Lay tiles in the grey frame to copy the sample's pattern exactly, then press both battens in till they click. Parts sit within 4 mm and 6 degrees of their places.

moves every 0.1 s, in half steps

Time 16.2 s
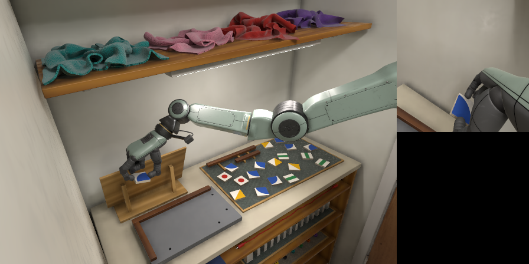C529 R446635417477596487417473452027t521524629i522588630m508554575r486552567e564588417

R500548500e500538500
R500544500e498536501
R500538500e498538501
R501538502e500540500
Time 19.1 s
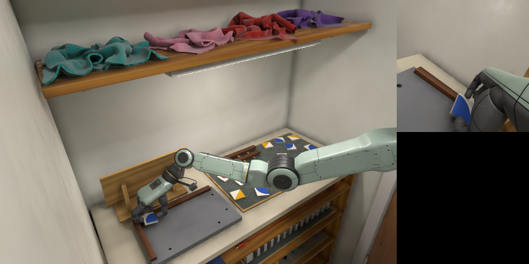C529 R446682416477596487417473452027t522525629i522588630m508554575r486552567e564635417

R500524497
R497516500
R494508502
R494504502
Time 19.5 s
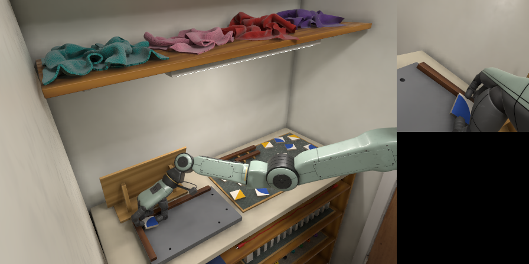C529 R445686416477596487417473452027t522524629i522588630m508554575r486552567e563634417

hold
R498500501500498500500
R500502500
R500502500500500500500
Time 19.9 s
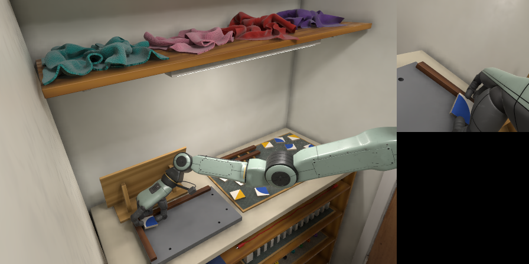C529 R445686416477596487417474451027t523525629i522588630m508554575r486552567e562632417

hold
Rt500504499i501495498
Rt500501500i500498500
Rt500499500i500501500
R498498501
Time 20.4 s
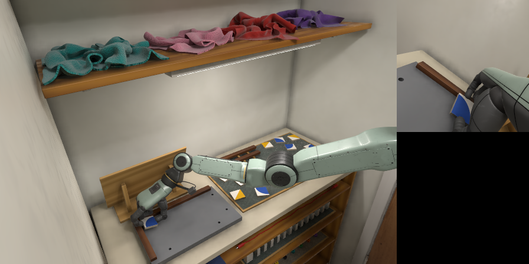C529 R445686416478597487417474451028t522524629i522589630m508554575r486552567e562632417

R498494501t500499500
R498492501t500498500i500500501
R498490501t499496503i499503504m500500501r500499501
R495492497t498496504i499504505m500499506r500498505
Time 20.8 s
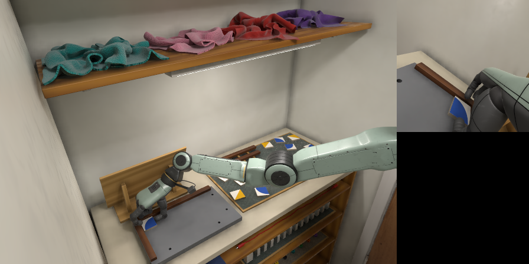C529 R444685417477596487417474451032t522522630i522590632m508554575r486552568e562632417

R489496493t498498504m500497509r500497508
R492496494m500498509r500497508
R497490497t499500501m500500507r500499506
R501476502r500500504
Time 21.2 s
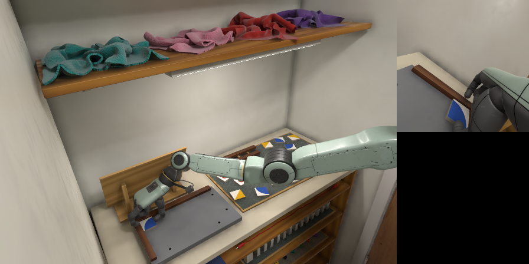C529 R443683416477596487417474451034t520519634i521593635m508552586r486548577e561629417

R504464505t501500500m500501503
R515474511500506500500t501500500m500500502
R527492516500514497500r500500501
R533502520500516497500
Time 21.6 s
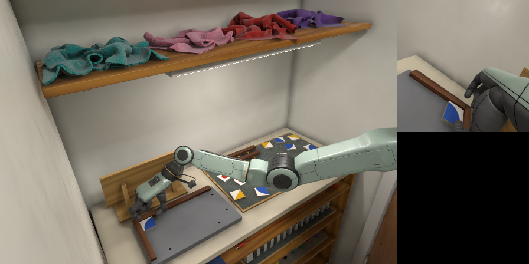C529 R446678418477597488414474456034t521519634i521593635m508552589r486549579e565637417

R533500520502516499500
R533500520502516499500
R541500523500522497500
R553500531500528494500
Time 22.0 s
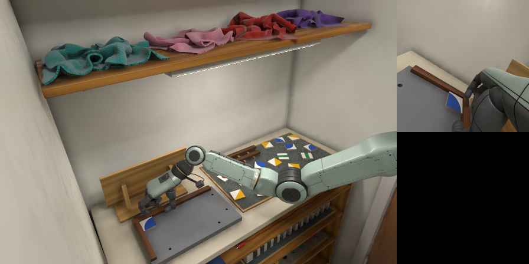C529 R454678423477597492408475468034t521519634i521593635m508552589r486549580e573649415

R560500536500530494500
R562500539502532496500
R574500547502538493500
R585500553501544492500
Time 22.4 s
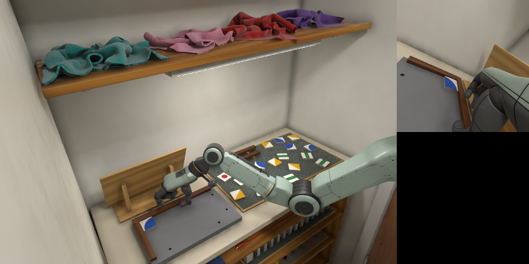C529 R469678432479598498403479493034t521519634i521593635m508552589r486549580e585662413

R593500560501550492500
R601500566499554490500
R607500569499556490500
R608500571499558490500
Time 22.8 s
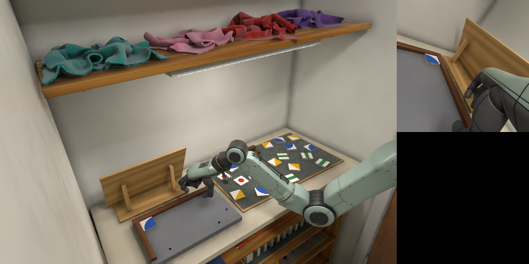C529 R492677445485599504407484533034t521519634i521593635m508552589r486549580e598672410

R607500569497558490500
R605500570497556490500
R607500572497556490500
R607500572495558491500
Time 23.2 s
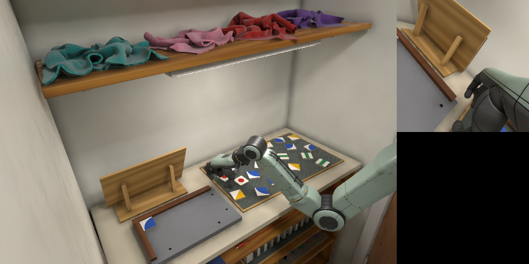C529 R517677460492599506429490570034t521519634i521593635m508552589r486549580e606677410

R607500572495556491500
R608500573493556492500
R607506572493558492500
R604512569493556492500
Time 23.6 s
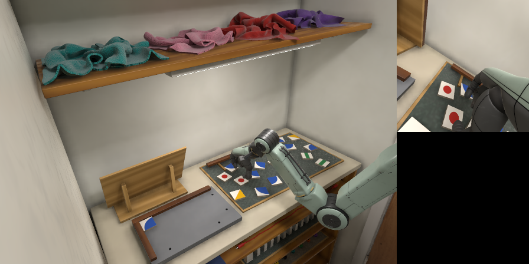C529 R541677475497600503466497594034t521519634i521593635m508552589r486549580e612678413

R582524556495544494500
R554536538496528495500
R527530519499514496500
R508512506
